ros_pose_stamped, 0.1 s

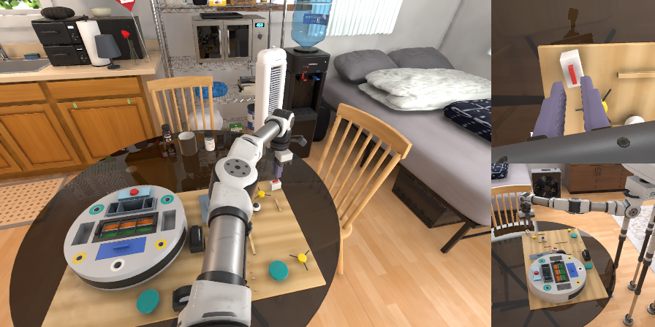R 828 -393 90, 0 0 -100, -100 -1 0, 18. Base. Camera 250 -32 655, 73 -30 -61, -37 -93 0
pose: {position: {x: 0.8281, y: -0.3930, z: 0.0896}, orientation: {x: 0.712, y: -0.702, z: 0.000, w: 0.001}}
gripper: {position: 0.0175}
base: {forward: 0.0000, left: 0.0000, turn_left: 0.000}

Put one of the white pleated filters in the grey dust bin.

pose: {position: {x: 0.8287, y: -0.3915, z: 0.0754}, orientation: {x: 0.715, y: -0.699, z: -0.001, w: 0.001}}
base: {forward: -0.0001, left: 0.0000, turn_left: 0.000}
